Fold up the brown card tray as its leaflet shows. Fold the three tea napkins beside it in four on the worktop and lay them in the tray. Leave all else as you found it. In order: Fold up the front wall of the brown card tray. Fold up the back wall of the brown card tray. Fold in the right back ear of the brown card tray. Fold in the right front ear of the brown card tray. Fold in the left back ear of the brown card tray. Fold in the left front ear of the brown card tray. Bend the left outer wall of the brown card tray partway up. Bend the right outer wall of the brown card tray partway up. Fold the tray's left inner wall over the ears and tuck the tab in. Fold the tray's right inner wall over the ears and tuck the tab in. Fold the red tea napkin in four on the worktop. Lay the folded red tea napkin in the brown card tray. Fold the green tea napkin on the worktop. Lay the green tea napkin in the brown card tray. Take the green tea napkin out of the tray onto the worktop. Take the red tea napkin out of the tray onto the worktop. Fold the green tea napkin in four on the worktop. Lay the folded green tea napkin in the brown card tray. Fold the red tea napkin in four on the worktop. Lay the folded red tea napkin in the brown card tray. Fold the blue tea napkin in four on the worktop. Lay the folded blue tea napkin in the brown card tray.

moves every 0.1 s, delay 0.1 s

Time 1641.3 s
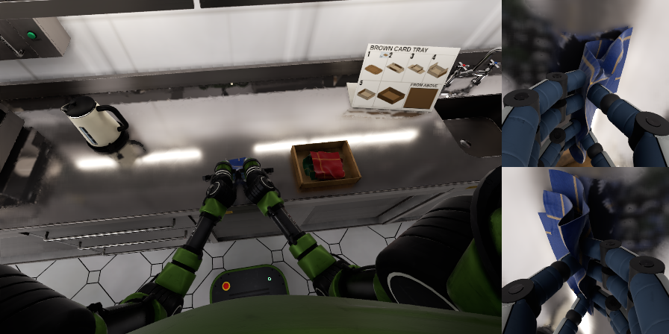C561 R493712363479588542509545411000t500491647i512504648m488505648e554656253 L477712361508588546483455588000t500509647i512492649m488493648e444656241

R498472514492500499500 L498471514492500499500
R497473514492500499500 L498472515493500499500
R497473516494500499500 L498473516494501500500
R497473517494500499500 L498473517494501500500
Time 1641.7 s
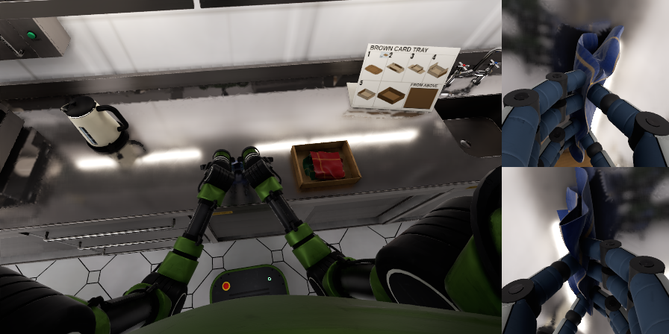C561 R492703368480592533510536407000t500491647i512504648m488505648e550656259 L477702366510592537482465592000t500509647i512492649m488493648e446655247

R498473518496500499500 L498473518495500500500
R498473518496500499500 L498473518496500500500
R498475518496500499500 L497474518496500499500
R498476517496500500500 L497476517496500499500
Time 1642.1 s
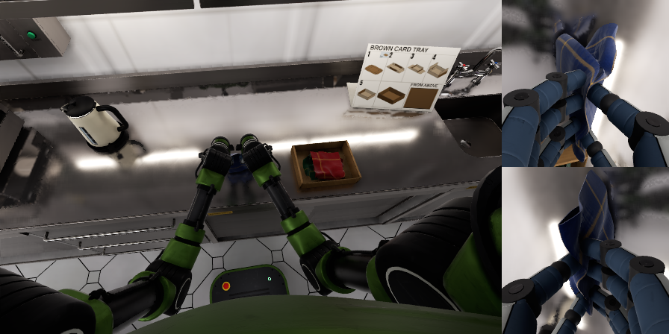C561 R492695373481594528510530405000t500491647i512504648m488505648e546655266 L476694371510594532483470594000t500509647i512492649m488493648e448654254

R498477516497500500500 L497478515
R498479514 L498479514498500500500
R498480513 L498481513
R498481512499500500500 L498482512499500500500
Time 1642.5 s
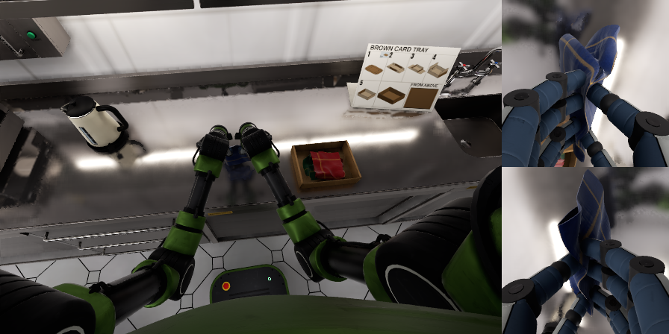C561 R491688378481595524510526404000t500491647i512504648m488505648e543654272 L475687376511595528483474595000t500509647i512492649m488493648e450653261

R499483511 L498483511
R499484511 L498484510
R499485510 L498485510
R499486509 L499486509
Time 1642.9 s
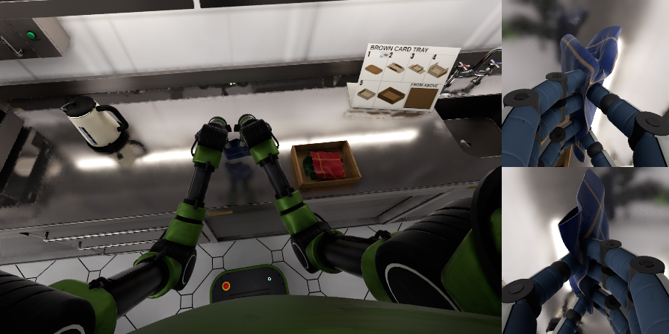C561 R490683382481595523510526404000t500491647i512504648m488505648e541652277 L475682380511596528483475595000t500509647i512492649m488493648e451651266

R499487508 L499487508
R499487508 L499487508
R499487508 L499487508
R499488507 L499488507
